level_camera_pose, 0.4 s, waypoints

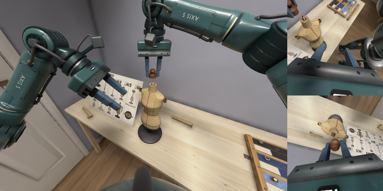R 37 175 381, 1 100 0, -100 1 -1, 31. L -74 193 241, 70 71 -7, -11 1 -99, 61. Base. Camera 558, 0 60 80, 100 0 0
R509544345501600500400501499031 L482548310570571493489501401061 B500500500

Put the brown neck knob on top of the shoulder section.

R509544344501600499400501499024 L481548310570571493489502401061
